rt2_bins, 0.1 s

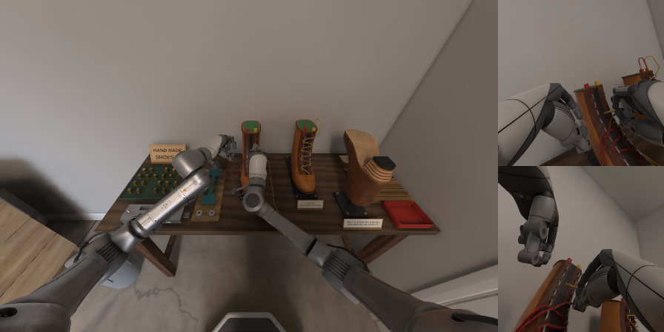R 714 -29 184, 97 -8 -22, 22 -8 97, 0, tips 18 43 123, 20 58 124, 7 48 71, -11 46 63. L 712 63 186, 44 -54 -72, -80 13 -59, 6, tips 17 -35 122, 19 -67 124, 7 -46 80, -11 -44 71. Base. Head 0 42. Camera 139 1 619, 74 0 -67, 0 -100 0

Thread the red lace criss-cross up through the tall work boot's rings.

0 130 128 128 128 128 127 255 128 128 128 128 128 128 128 128 128 128 128 128 129 127 128 128 128 128 241 128 128 128 128 128 128 128 128 128 128 128 128 128 128 128 128 128
